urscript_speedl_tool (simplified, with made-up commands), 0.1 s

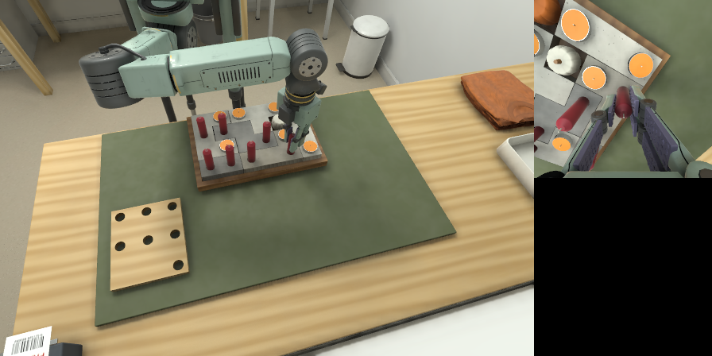R 81 595 486, 0 100 0, 70 0 -72, 19. Base. Camera 701, 2 85 53, 100 -3 0

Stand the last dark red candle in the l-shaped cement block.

speedl(in_tool([-0.001, 0.000, 0.003, 0.00, 0.00, 0.00]), a=5)
rq_move(193)
set_base([0.000, 0.000, 0.00])
